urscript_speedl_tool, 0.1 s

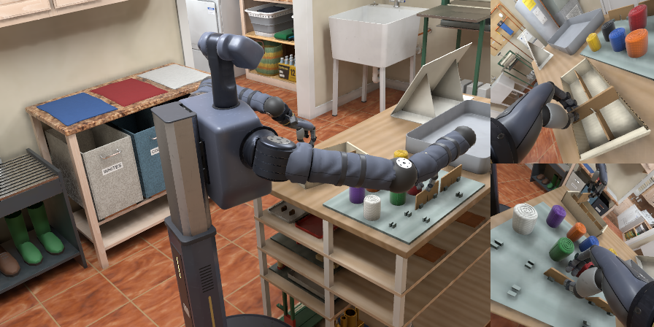R 505 893 1495, 0 100 0, -67 0 75, 13, tips 15 33 124, 24 60 125, 6 60 125, -10 41 66, -21 39 60. L 157 864 1788, 6 100 2, -90 7 -42, 0, tips 15 -41 125, 23 -55 126, 6 -55 125, -10 -43 56, -22 -42 51. Base. Camera 973, -4 45 89, 100 9 0

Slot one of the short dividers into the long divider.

speedl(in_tool([0.000, 0.000, 0.065, 0.00, 0.00, 0.00]), a=5) # right
rq_move(221) # right
set_thumb([0.000, 0.000, 0.000]) # right
set_index([0.000, 0.000, 0.000]) # right
set_middle([0.000, 0.000, 0.000]) # right
set_ring([0.000, 0.000, 0.000]) # right
set_little([0.000, 0.000, 0.000]) # right
speedl(in_tool([0.003, -0.002, 0.002, 0.00, 0.00, 0.00]), a=5) # left
rq_move(255) # left
set_thumb([0.000, 0.000, 0.000]) # left
set_index([0.000, 0.000, 0.000]) # left
set_middle([0.000, 0.000, 0.000]) # left
set_ring([0.000, 0.000, 0.000]) # left
set_little([0.000, 0.000, 0.000]) # left
set_base([0.000, 0.000, 0.00])
